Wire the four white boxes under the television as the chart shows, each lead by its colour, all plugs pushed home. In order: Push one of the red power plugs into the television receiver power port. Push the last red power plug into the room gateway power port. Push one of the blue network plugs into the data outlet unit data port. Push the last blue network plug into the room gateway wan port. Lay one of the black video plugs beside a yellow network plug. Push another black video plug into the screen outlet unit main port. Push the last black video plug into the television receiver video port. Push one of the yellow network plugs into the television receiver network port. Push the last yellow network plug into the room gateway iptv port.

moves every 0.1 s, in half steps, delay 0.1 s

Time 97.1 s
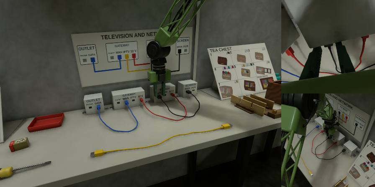C521 R522578443500600500597500525032e582435386

R576484411500560500500
R580498406500566500500
R581506404497568499500
R583504403497568499500
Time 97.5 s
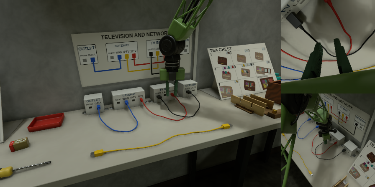C521 R537575426499600501599501484027e590421377

R584504405497568499500
R581504404499568498500
R582504405499568498500
R582506405499568498500
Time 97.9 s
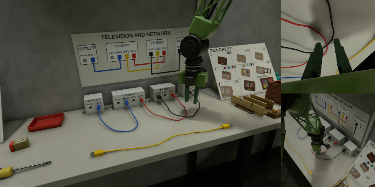C521 R554576406499600500578501438027e597412368

R581514408497566499500
R574520411498564501500
R560526429499554498500
R541526451499540498500
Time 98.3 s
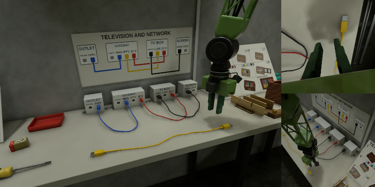C521 R571578386499600500539500408027e601406361

R520518476499520498500
R507506492
R502500499500500500500
hold
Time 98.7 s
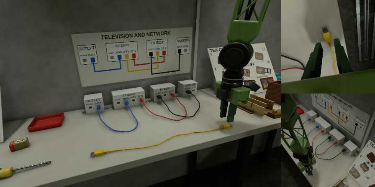C521 R577582379500600500522500402027e599407361

hold
R498520501500498500497
R501538502
R501544502
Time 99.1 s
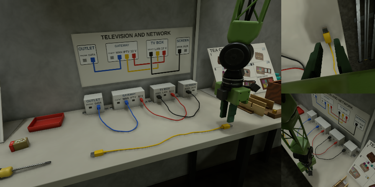C521 R577583379500600500522500402025e598408362

R502536499
R500524500
hold
hold
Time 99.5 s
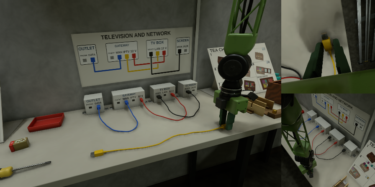C521 R577591379500600500522500403024e592414367

hold
R500500500500498500476
hold
hold
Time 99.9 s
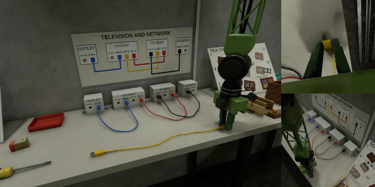C521 R577591379500600500523500403020e592414367

hold
hold
hold
hold
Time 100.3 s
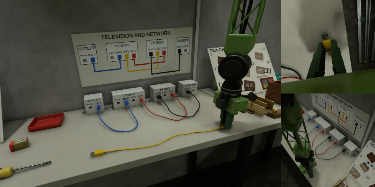C521 R577591379500600500523500403014e592414367

hold
R500474500
R494448507498496501500
R476436530500474500500
R453446561499450498500
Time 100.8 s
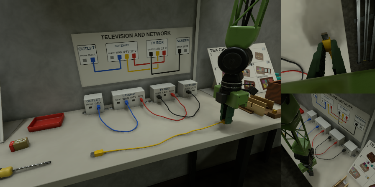C521 R577584381499600500527500404014e596410364

R437466579499436498500
R432486588500428500500
R429498591501424502500
R429498591501424502500
